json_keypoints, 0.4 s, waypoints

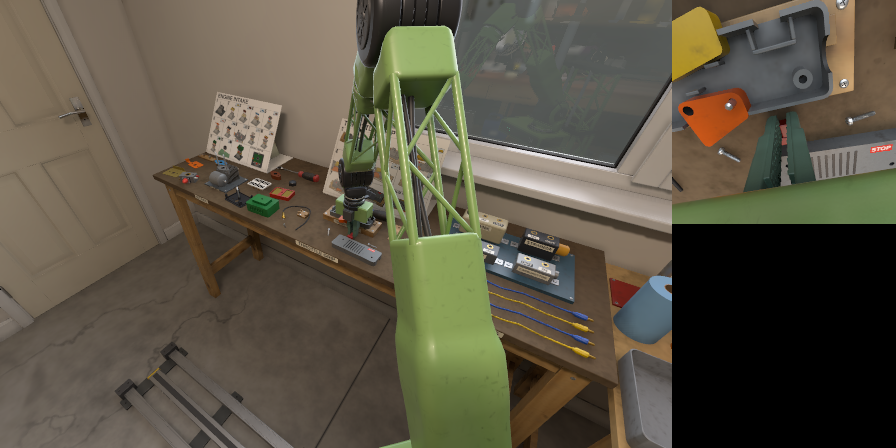R 768 -39 0, 0 0 -100, -69 -73 0, 9. Head -12 38. Camera 24 177 652, 77 -16 -61, -21 -98 0
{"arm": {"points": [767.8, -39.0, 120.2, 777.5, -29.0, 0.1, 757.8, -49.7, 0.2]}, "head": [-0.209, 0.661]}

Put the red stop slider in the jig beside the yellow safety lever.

{"arm": {"points": [770.7, -47.5, 158.6, 784.7, -38.7, 39.0, 767.0, -57.4, 38.4]}, "head": [-0.211, 0.661]}
